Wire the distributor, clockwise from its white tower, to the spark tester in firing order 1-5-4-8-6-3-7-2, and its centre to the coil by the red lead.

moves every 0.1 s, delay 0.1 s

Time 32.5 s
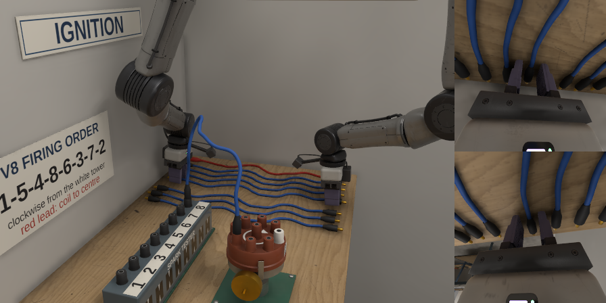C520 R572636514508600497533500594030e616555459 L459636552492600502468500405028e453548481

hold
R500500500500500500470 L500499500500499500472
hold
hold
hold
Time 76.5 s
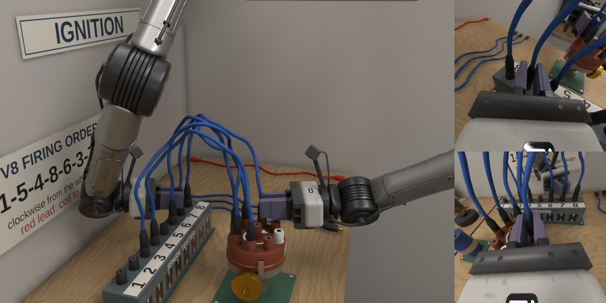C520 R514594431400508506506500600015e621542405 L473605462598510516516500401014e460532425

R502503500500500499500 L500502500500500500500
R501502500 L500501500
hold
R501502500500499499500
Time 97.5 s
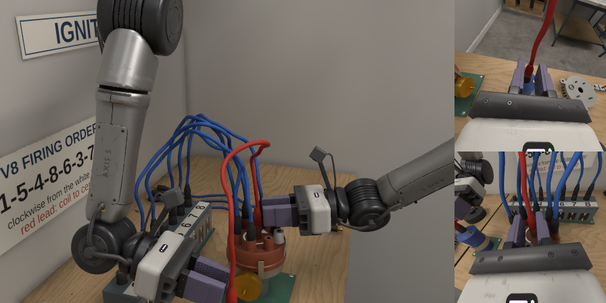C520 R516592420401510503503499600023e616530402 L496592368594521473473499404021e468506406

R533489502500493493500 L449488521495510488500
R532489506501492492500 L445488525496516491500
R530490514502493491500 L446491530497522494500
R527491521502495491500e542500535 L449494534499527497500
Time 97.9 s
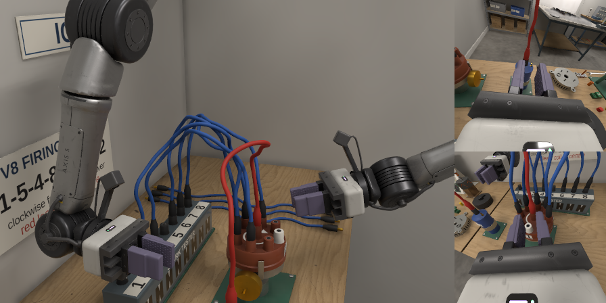C520 R530587422403521493492498600023e635528406 L474587378589503455455498411021e455509415

R524493526501496491500e537500538 L452497538500530498500
R523496532501498491500e530499536 L458500545502530501500
R521498536500500490507e523497528 L465503551503528505507
R519500539499502489500 L477505555506520511500
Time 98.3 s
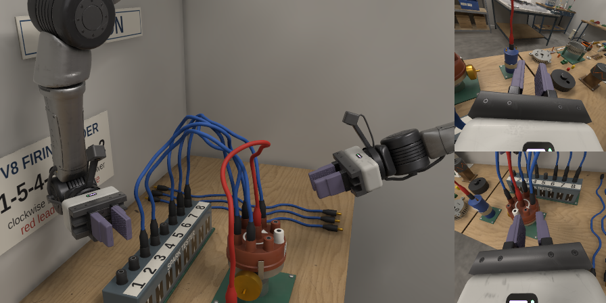C520 R541585434407535489488497599023e651527421 L454586396561504421421499439021e438504422

R517503539499503489500 L487507559509512515500
R515506537498504488500 L496507561511505517500
R514507537498505486500 L503507563513500518500
R512508535498505486500 L508507563515495518500
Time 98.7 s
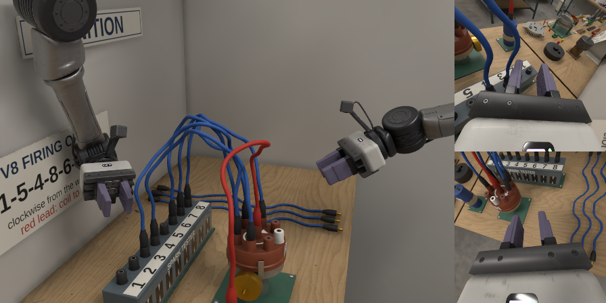C520 R548586451414551493492501600030e655526425 L450589423543527414413487452028e429502429

R511510532498505486500 L510507563517493517500
R510511531498505485500 L510508564519492515500
R510511530498505484500 L510508565520492514500
R509512529499505483500 L510508565520492513500
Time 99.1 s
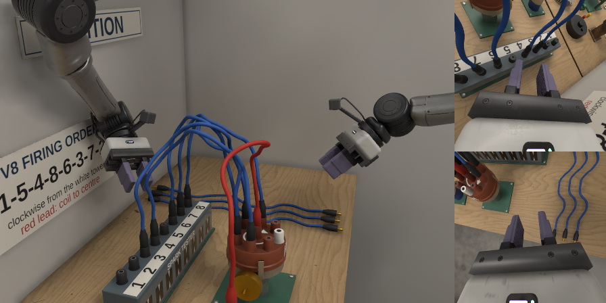C520 R553590466427569497500505600030e651529424 L454592451540559430423481440028e428502431

R509513528499505482500e482512506 L509509566520492513500e511516504
R508514527499505482500 L506511565520491513500
R508514526499506482500 L504512566520491513500
R508516525498506481500 L501514565519491514500
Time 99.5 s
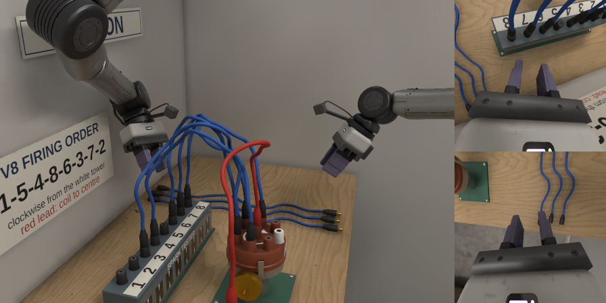C520 R557596478448585500510506599030e642534426 L457596479533584456434487426028e432509433

R508517524498506481500 L498516565518490514500
R508518524499506480500 L496519565517489515500
R508520522499506480500e474512519 L494521563515489516500
R507523522498506480500e474511522 L493525559513489515500
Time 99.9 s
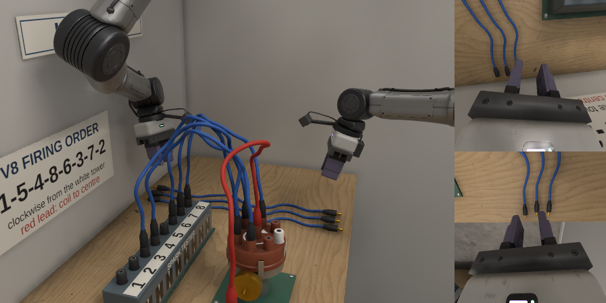C520 R561604488475597501520504598030e631539431 L456603508517597484449495414028e439520441

R508526521498506481500e472510523 L493529556512489515500
R506527517498505484500e475508521 L493529546509490513500
R505526513498503487500 L495528534506492511500
R503521509499502491500 L497523521504495508500
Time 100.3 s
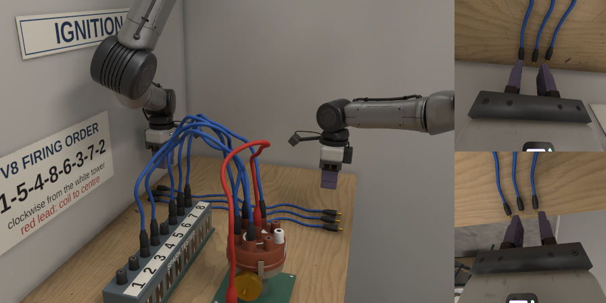C520 R564615496501600499529501596030e620544441 L453615530498600500464500407028e449532455

R502515505499501494500 L498517511502497505500
R501508502 L499510503
hold
hold
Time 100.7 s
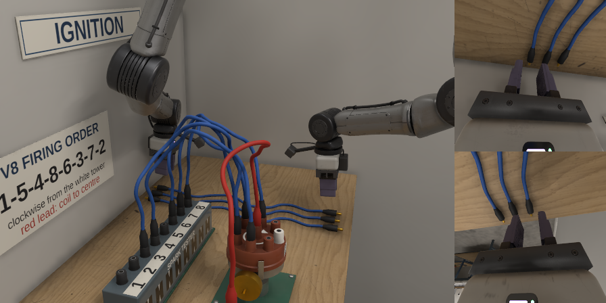C520 R564621499508600498530500595030e614545446 L452621535492600503467500405028e454536462

hold
hold
R501511499 L499511500500499500500
R501523498500501500500 L499522499500498500500
R501529499 L500528499
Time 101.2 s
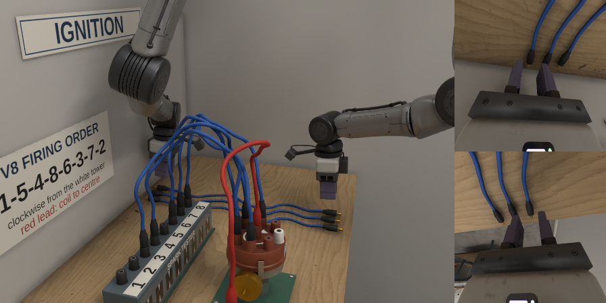C520 R565624498508600497530500595030e614545446 L452625535492600503468500405028e455537463

R500528499e492501510 L499528499500499500500
R500522500 L500522500
R500515500 L500514500
R500507500 L500506499
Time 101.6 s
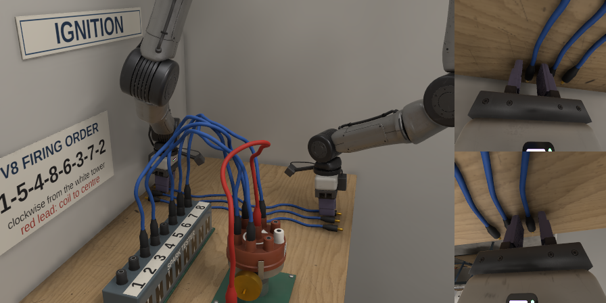C520 R565635498508600498531500595030e610545450 L452635535492600503470500405028e458539468

L500501500
hold
R500500500500500500471 L500500500500500500471
hold
